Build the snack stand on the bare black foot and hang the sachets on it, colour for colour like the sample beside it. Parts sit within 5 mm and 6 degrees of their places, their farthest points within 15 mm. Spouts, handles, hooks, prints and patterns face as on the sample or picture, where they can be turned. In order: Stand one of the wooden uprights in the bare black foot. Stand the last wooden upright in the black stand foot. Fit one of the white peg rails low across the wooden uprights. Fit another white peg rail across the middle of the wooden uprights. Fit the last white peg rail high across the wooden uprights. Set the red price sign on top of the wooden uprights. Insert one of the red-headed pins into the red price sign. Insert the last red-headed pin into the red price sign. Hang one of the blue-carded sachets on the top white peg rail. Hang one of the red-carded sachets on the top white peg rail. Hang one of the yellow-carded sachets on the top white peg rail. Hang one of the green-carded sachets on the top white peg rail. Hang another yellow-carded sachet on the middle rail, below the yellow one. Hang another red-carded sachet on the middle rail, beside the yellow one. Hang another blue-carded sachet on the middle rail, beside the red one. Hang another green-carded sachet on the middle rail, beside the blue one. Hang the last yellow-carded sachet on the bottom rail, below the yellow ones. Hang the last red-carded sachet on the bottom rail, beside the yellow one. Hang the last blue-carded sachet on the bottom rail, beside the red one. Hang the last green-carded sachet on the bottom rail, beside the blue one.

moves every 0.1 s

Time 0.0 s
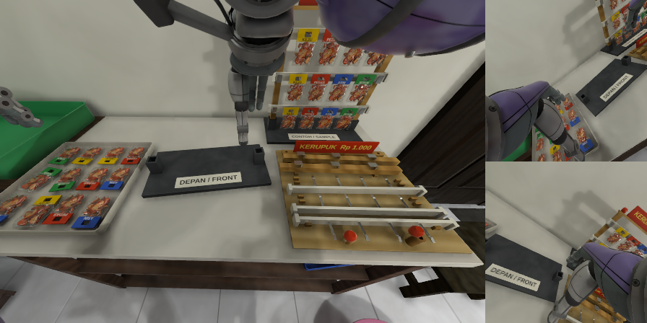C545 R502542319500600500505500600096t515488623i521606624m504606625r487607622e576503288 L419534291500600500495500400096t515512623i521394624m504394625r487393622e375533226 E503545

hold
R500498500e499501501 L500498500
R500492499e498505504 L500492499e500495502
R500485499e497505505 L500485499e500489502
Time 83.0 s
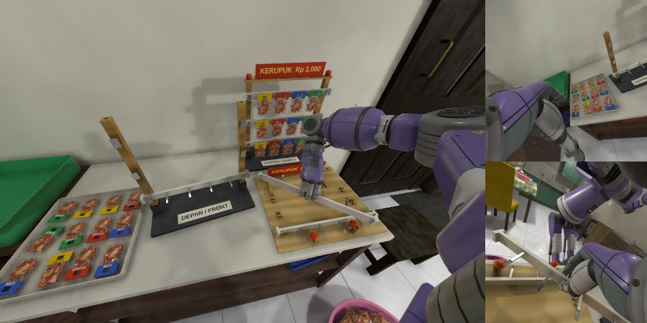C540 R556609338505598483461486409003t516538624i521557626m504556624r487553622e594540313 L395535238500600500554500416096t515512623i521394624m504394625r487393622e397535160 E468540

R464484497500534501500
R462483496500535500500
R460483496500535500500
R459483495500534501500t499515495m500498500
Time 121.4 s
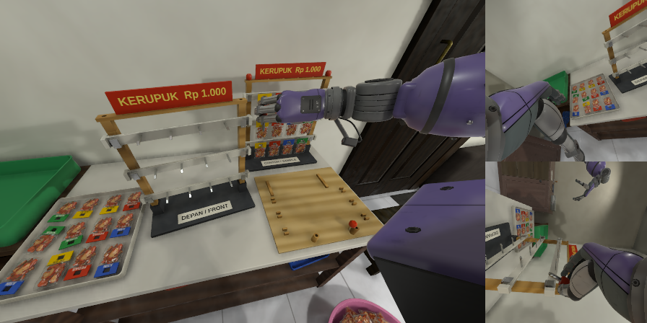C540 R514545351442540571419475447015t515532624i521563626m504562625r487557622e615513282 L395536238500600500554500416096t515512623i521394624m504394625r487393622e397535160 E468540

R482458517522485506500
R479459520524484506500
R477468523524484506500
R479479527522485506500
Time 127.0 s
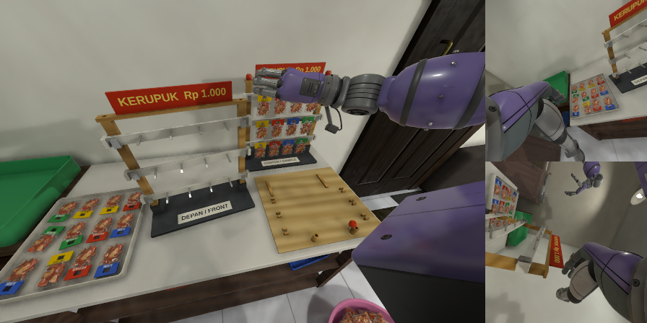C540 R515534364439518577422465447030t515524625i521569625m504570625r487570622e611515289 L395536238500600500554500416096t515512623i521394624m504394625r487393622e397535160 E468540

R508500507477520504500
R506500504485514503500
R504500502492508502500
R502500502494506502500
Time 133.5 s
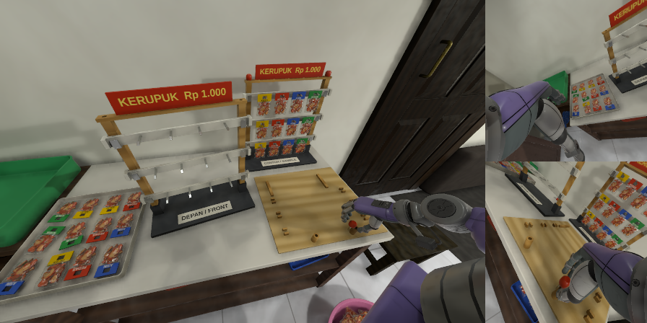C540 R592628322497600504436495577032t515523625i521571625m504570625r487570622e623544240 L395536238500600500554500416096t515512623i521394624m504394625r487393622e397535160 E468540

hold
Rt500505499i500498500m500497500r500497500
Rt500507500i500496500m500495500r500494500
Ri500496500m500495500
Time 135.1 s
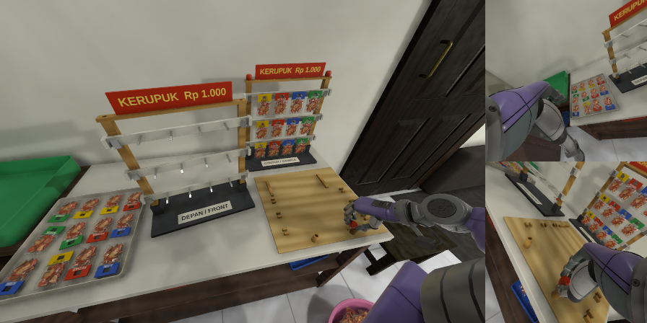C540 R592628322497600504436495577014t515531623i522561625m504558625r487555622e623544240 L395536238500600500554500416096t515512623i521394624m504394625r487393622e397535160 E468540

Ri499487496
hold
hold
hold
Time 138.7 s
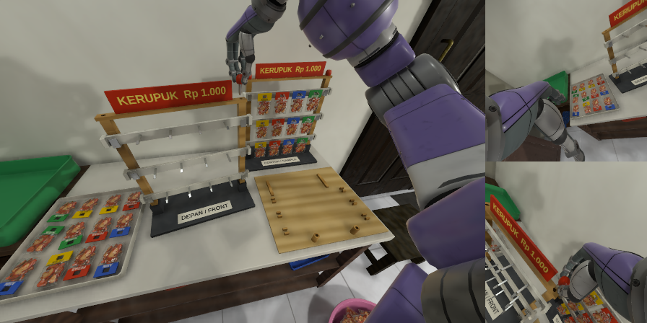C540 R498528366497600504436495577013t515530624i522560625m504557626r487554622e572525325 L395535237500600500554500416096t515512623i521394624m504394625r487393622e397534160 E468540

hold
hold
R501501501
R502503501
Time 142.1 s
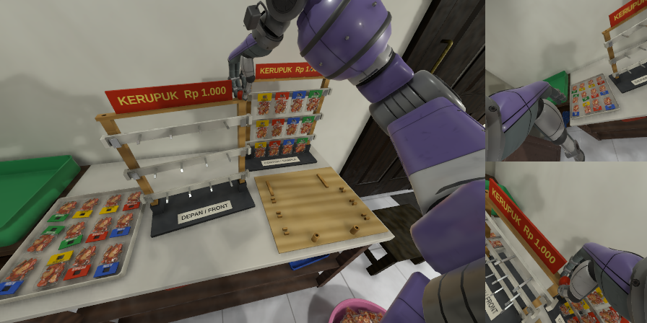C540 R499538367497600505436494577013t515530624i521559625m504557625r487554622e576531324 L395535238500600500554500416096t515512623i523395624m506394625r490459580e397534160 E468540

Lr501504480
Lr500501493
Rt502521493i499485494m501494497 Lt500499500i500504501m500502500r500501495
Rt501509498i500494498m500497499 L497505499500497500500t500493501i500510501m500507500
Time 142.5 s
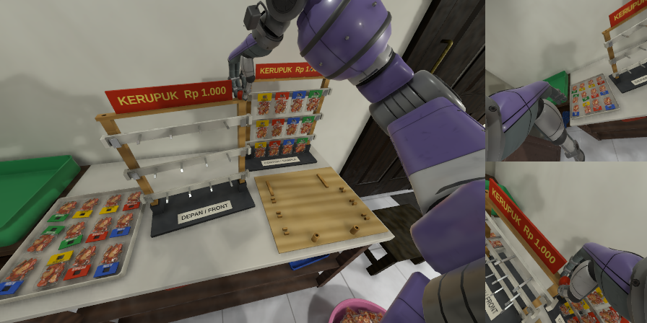C540 R499538367497600505436494577013t515530624i521560625m504557625r487554622e576531324 L395535237500600500555500416096t515511623i524397625m506395625r490460567e397534160 E468540

R500504501t500499500i500501500m500501500 L492512496501493500500t500489501i500514501m500512500
Rt500499500i500501500m500501500r500501500 L487521492502489499500t500486501i500512500m500512500
R500503500t500499500i500502500m500502500r500503500 L482527489502485499500t500487500i500511500m500512500
R500502500t500499500i500503500m500502500r500504500 L480531488502482499500t500488500i500511500m500512500
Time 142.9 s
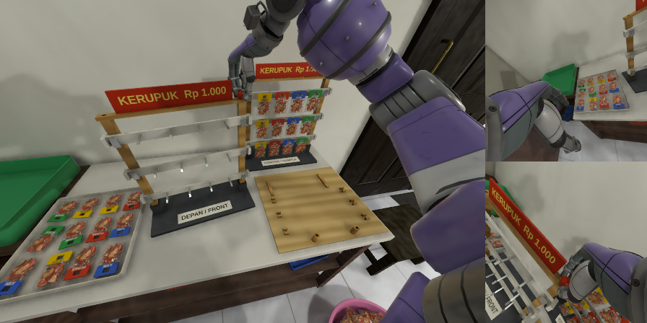C540 R499538367497600504436495577017t515528624i521561625m504559625r487555622e576531324 L389545234501600503569502428069t515495624i524413626m506410625r490460566e399545159 E468540

R500501500t500496500i500506501m500505500r500506500 L479533487502481499500t500487500i500511500m500512500
R500493500t500493500i500510500m500509499r501508499 L479534487502481500500t500487500i500511500m500512500e516532490
R500481500t500495500m500509500r500512500 L478534487502482500500t500489500i500511500m500512500e520522483
R502467498t500499500i500504500r500509500 L478533486502482500500t500491500i500506500m500510500e520519484
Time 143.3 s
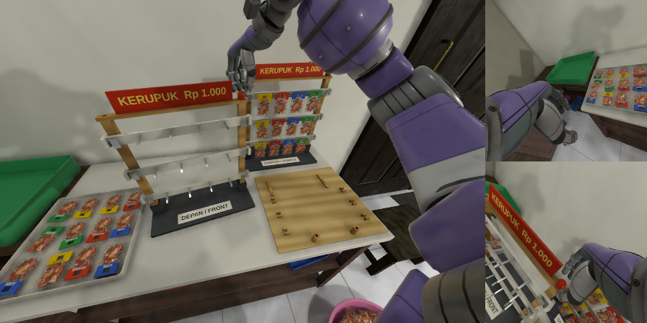C540 R499533367497600504436495577032t515522624i521570625m503568625r488566622e574529324 L380560228501600507586503450040t515481624i524427626m506425625r490460566e405559155 E468540

R507459496t500502500r500506500 L478533485502481499500t500498500i500504500m500505500
R521470488i500499500 L479533486502481499500t500498500m500503500
R536490479500500501500 L479533487502481500500i500503500
R547502473 L480534487502481500500t500493499i499504499m500504499r500500499
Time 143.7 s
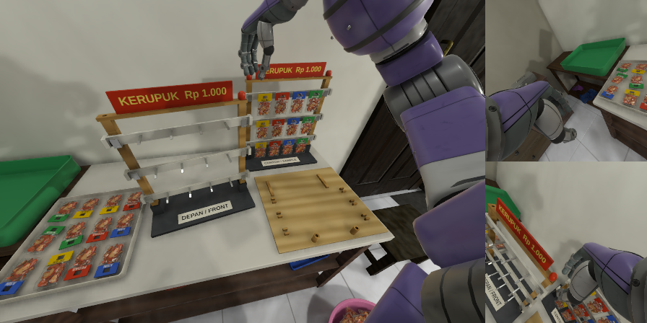C540 R510524360496600504436494577030t515524624i521569625m503569625r488570621e578525322 L370574222500599510597503476033t515478624i524430626m506430625r490460566e413568151 E468540

R549506472500500500500 L480533486502481500500t500499500i500500499m500501500r500499500
R546506473 L479533486502481500500t500499500i500498500m500499500r500500501
R543506475 L478534487503482499500r500500501
R535505480 L479534487503482499500t500501500
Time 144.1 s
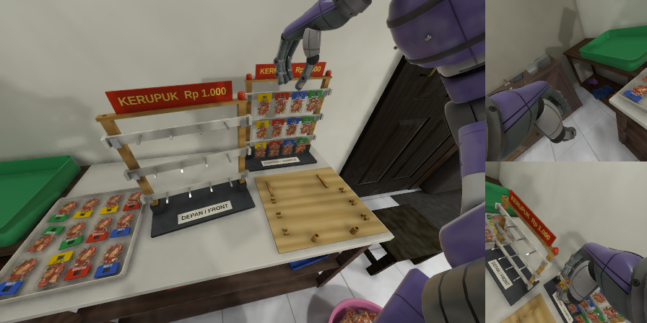C540 R529526350496600505436494577030t515524624i521569625m503569625r488570621e597528310 L361589216498599514600501503032t515476624i524429625m506429625r490460566e419574150 E468540

R524503486 L479533487502481500500
R513502492 L479532487502481500500
L480531488502483500500e503506503
L485525491502486500500
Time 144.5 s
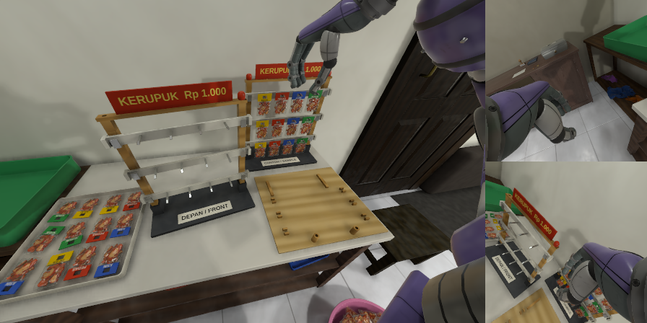C540 R534527347496600505436494577030t515524624i521569625m503569625r488570621e604529304 L353602211495599516596500529033t515477624i524429625m506429625r490460566e421578151 E468540

L489517493501490500500
L494508497500495500500
hold
L500500500500500500500
hold
E501500
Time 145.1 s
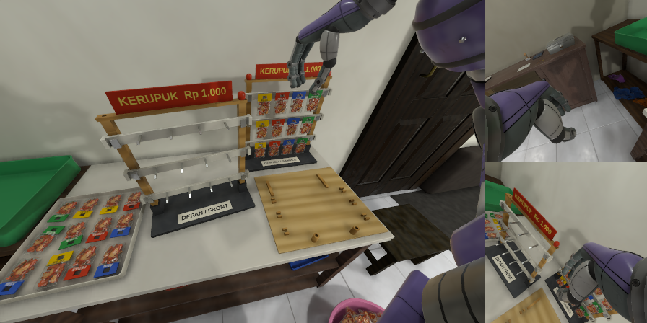C540 R534527347496600504436494577030t515524624i521569625m503569625r488570621e603529304 L351605209494598516593500536033t515477624i524429625m506429625r490460566e421579152 E468540

E512500
E535499
E567498
E599497
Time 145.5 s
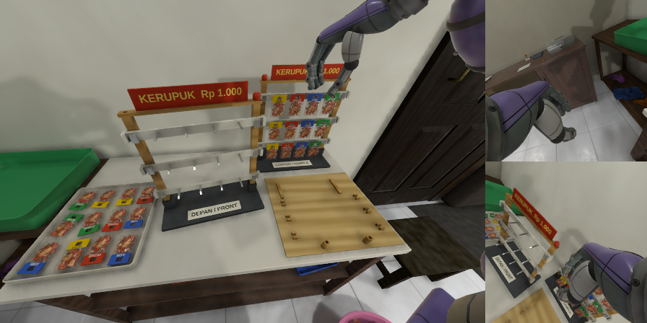C540 R548527342497600505446494584030t515524624i521569625m503569625r488570621e611529292 L349605228496598517597500524033t515477624i524429625m506429625r490460566e412579162 E475540

E626496
E646496
E654496
E652496
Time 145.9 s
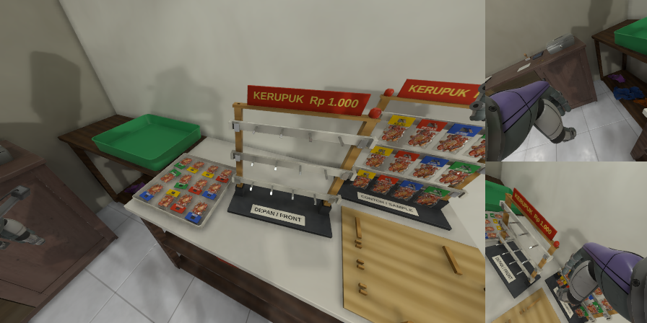C539 R601527299500600506500494600030t515524624i521569625m503569625r488570621e627529222 L372606311506598516595500468033t515477624i524429625m506429625r490460566e390579222 E507539

E638496
E613497
E581498
hold
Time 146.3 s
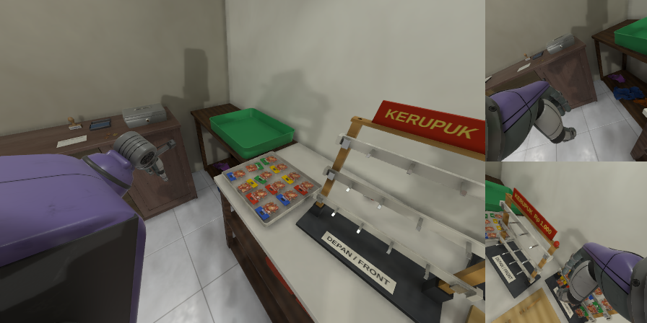C538 R622527240503600505550494586030t515524624i521569625m503569625r488570621e606529160 L430606365513598511565500424033t515477624i524429625m506429625r490460566e401580279 E538538

hold
hold
hold
hold
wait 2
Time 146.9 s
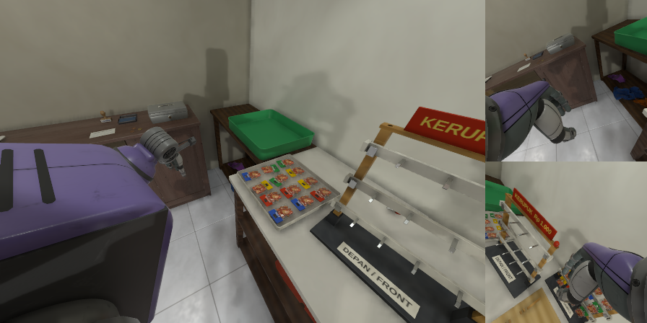C538 R623527231503600505556494583030t515524624i521569625m503569625r488570621e601529153 L440606370514598510560500420033t515477624i524429625m506429625r490460566e404580287 E542538

hold
B500502497
B500505491
B499508486
B499511480
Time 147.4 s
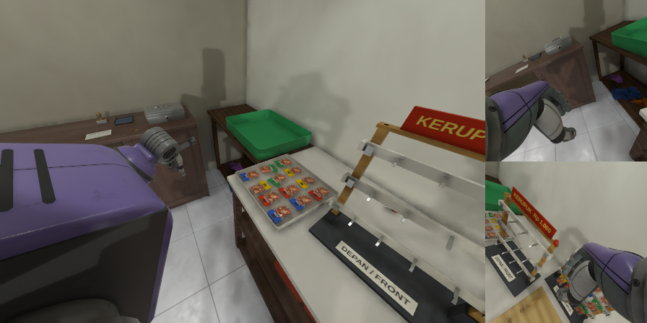C538 R623527231503600505556494583030t515524624i521569625m503569625r488570621e600529153 L440606370514598510560500420033t515477624i524429625m506429625r490460566e404580287 E542538

B499514476
B500517471
B500520466
B499522460
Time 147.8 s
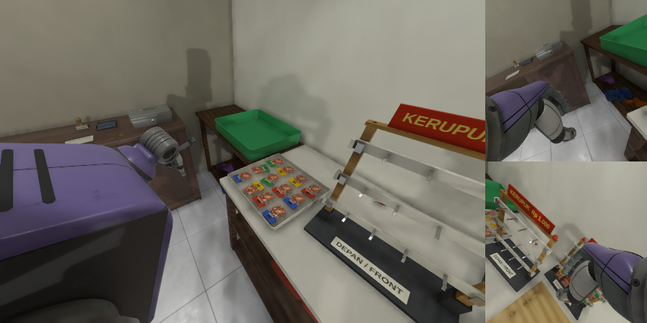C538 R623527231503600505556494583030t515524624i521569625m503569625r488570621e600529153 L440606370514599510560500420033t515477624i524429625m506429625r490460566e404580287 E542538

B499525456
B499527452
B499529449
B499531446
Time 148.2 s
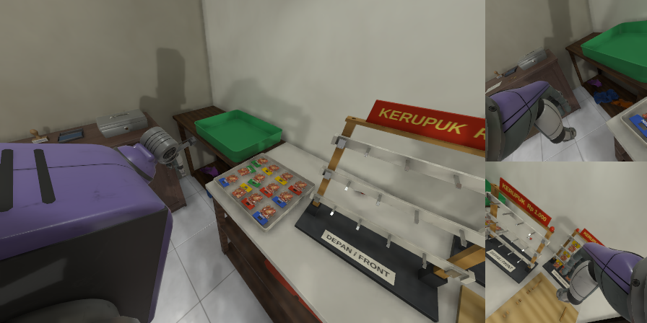C538 R623527231503600505556494583030t515524624i521569625m503569625r488570621e601529153 L440606370514599510560500420033t515477624i524429625m506429625r490460566e404580287 E542538

B500533442
B500535439
B500536436
B499537434
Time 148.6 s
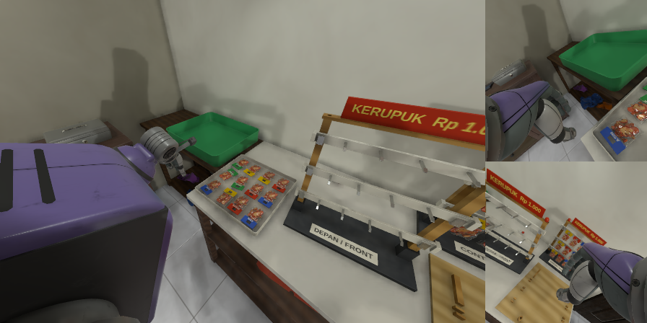C538 R623527231503600505556494583030t515524624i521569625m503569625r488570621e600529153 L440606370514599510560500420033t515477624i524429625m506429625r490460566e404580287 E542538

B499538433
B500540430
B500540431
B500541429
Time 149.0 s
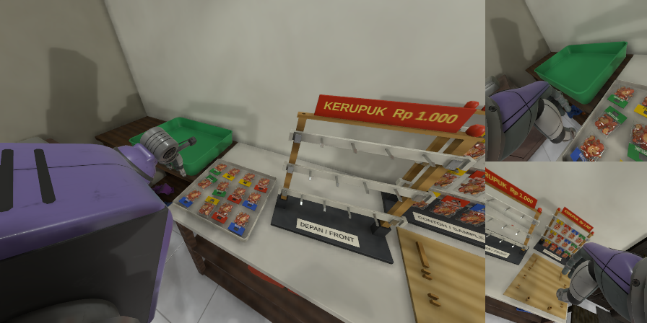C538 R623527231503600505556494583030t515524624i521569625m503569625r488570621e600529153 L440606370514599510560500420033t515477624i524429625m506429625r490460566e404580287 E542538

B500540430
B500540429
B500540428
B499539431
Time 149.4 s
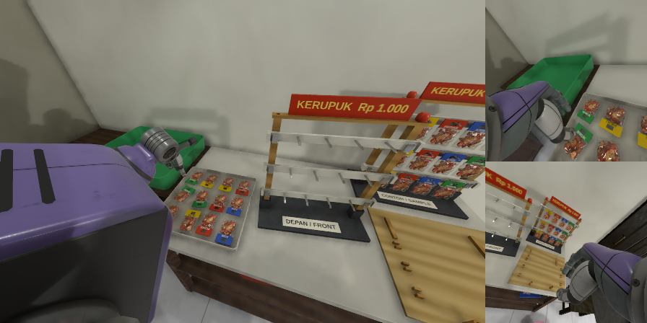C538 R623527231503600505556494583030t515524624i521569625m503569625r488570621e601529153 L440606370514599510560500420033t515477624i524429625m506429625r490460566e405580287 E542538

B499538433
B500537434
B500536437
B499535440
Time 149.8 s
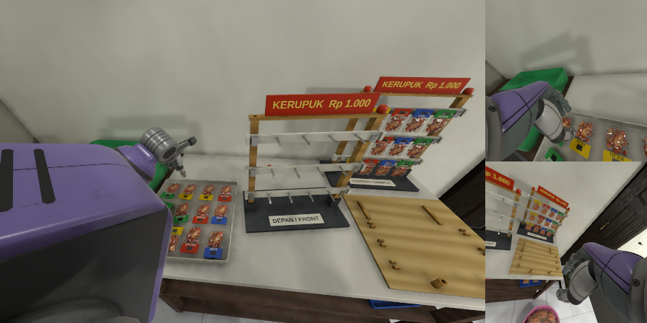C538 R623527231503600505556494583030t515524624i521569625m503569625r488570621e601529153 L440606370514599510560500420033t515477624i524429625m506429625r490460566e405580287 E542538

B499533443
B500530446
B500528449
B499527453
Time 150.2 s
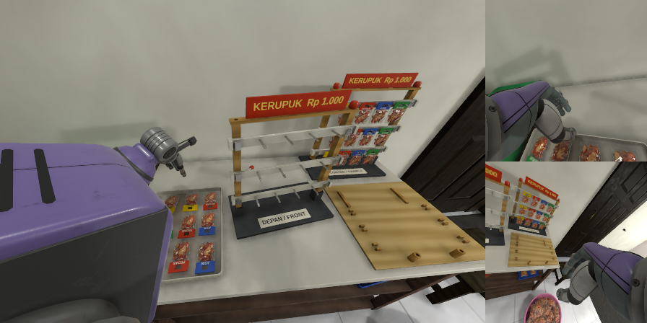C538 R623527231503600505556494583030t515524624i521569625m503569625r488570621e601529153 L440606370514599510560500420033t515477624i524429625m506429625r490460566e405580287 E542538

B499525457
B499522462
B499518467
B499516471
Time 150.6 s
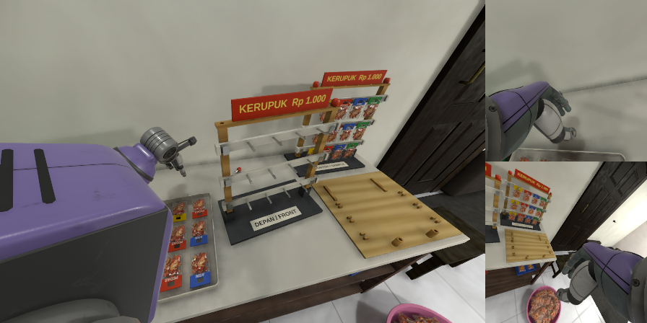C538 R623527231503600505556494583030t515524624i521569625m503569625r488570621e601529153 L440606370514599510560500420033t515477624i524429625m506429625r490460566e405580287 E542538

B499514476
B500511481
B500507487
B500504493
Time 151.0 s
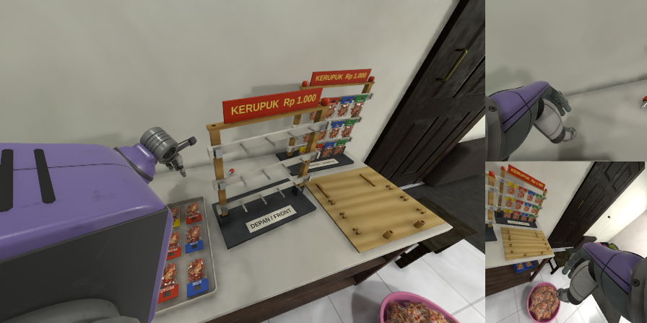C538 R623527231503600505556494583030t515524624i521569625m503569625r488570621e601529153 L440606370514598510560500420033t515477624i524429625m506429625r490460566e405580286 E542538

hold
hold
hold
hold
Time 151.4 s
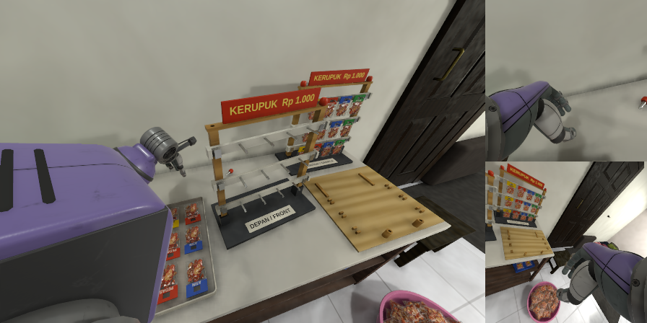C538 R623527231503600505556494583030t515524624i521569625m503569625r488570621e601529153 L440606370514598510560500420033t515477624i524429625m506429625r490460566e405580287 E542538

L507504506500501499500t500501500
L516508513501503499500
L524512520501504498500
L529515524502505497500
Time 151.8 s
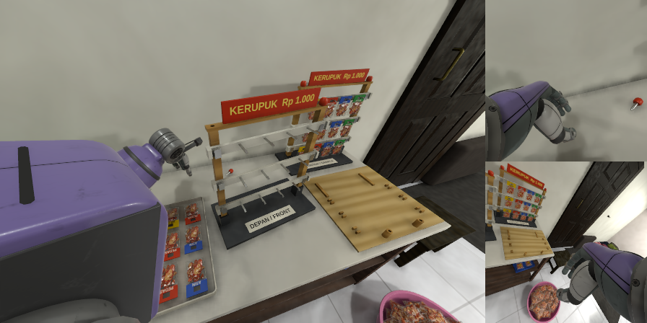C538 R623527231503600505556494583030t515524624i521569625m503569625r488570621e601529153 L446609375516598510557499418033t515478624i524429625m506429625r490460566e407580291 E542538

L531516527502505497500
L532516527502505497500
L532516526502505497500
L533516526502506497500
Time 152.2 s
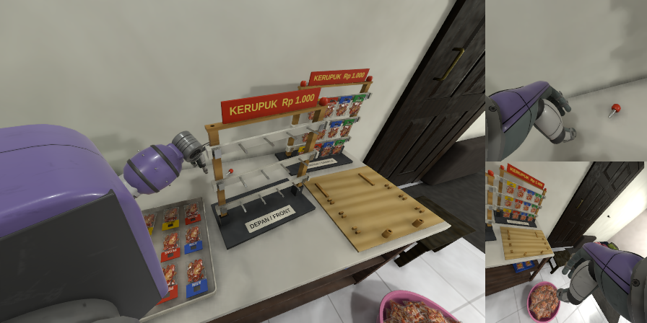C538 R623527231503600505556494583030t515524624i521569625m503569625r488570621e601529153 L459616386520597511551499414033t515478624i524429625m506429625r490460566e416581300 E542538

L533516527502506497500
L533516527502505497500
L532516526502505497500
L531516525502505497500
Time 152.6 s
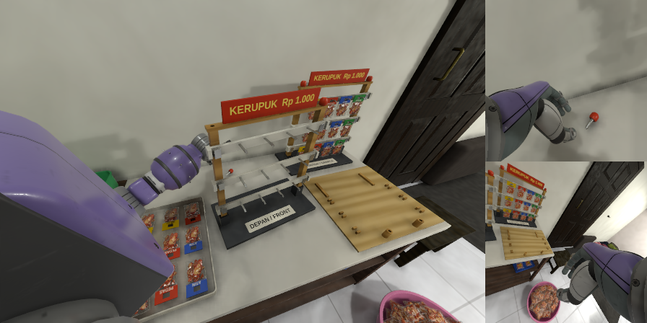C538 R623527231503600505556494583030t515524624i521569625m503569625r488570621e601529153 L473623398525596511544499410033t515478624i524429625m506429625r490460566e428584308 E542538

L525513520502504497500
L518509514502503498500
L510505507
hold
